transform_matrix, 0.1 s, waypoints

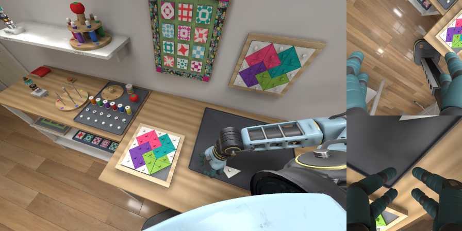R 251 -237 72, 1 15 -99, -100 2 -1, 21, tips 19 -18 131, 19 19 131, -19 19 131, -19 -19 131. L 472 391 553, 0 0 -100, 0 -100 0, 112, tips 19 66 131, 19 -66 131, -19 -66 131, -19 66 131. Base. Head -21 52. Camera 123 -27 684, 57 -22 -79, -36 -93 0
right matrix: -0.015 -1.000 0.014 0.251 -0.988 0.017 0.152 -0.237 -0.153 -0.012 -0.988 0.072; gripper: 0.021; thumb: 0.019 -0.018 0.131; index: 0.019 0.019 0.131; middle: -0.019 0.019 0.131; ring: -0.019 -0.019 0.131
left matrix: 1.000 0.000 -0.003 0.472 0.000 -1.000 -0.001 0.391 -0.003 0.001 -1.000 0.553; gripper: 0.112; thumb: 0.019 0.066 0.131; index: 0.019 -0.066 0.131; middle: -0.019 -0.066 0.131; ring: -0.019 0.066 0.131
base: 0.000 0.000 0.000
head: -0.368 0.908

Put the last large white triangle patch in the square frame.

right matrix: -0.046 -0.999 0.011 0.219 -0.990 0.047 0.134 -0.311 -0.134 -0.005 -0.991 0.069; thumb: 0.019 -0.019 0.131; index: 0.019 0.020 0.131; ring: -0.019 -0.018 0.131
left matrix: 1.000 -0.001 -0.001 0.472 -0.001 -1.000 0.000 0.391 -0.001 0.000 -1.000 0.553
head: -0.360 0.904
